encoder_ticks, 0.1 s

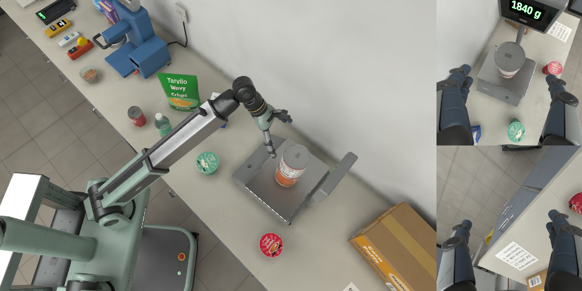R joints 0 103 228 0 -103 -90, 682 -170 180, 0 0 -100, 0 100 0, 126, tips 0 -75 146, 12 74 147, -12 74 147. L joints 30 122 263 25 -96 51, 685 414 445, 54 -18 -82, -30 -95 0, 126, tips 0 73 146, 12 -72 146, -12 -72 147. Torso joints 675. Camera 565 -48 1338, -9 42 -90, 99 10 -6
2048,3216,228,2048,880,1024,126,0,-75,146,12,74,147,-12,74,147,2387,3438,263,2335,951,2631,126,0,73,146,12,-72,146,-12,-72,147,675

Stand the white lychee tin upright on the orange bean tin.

done
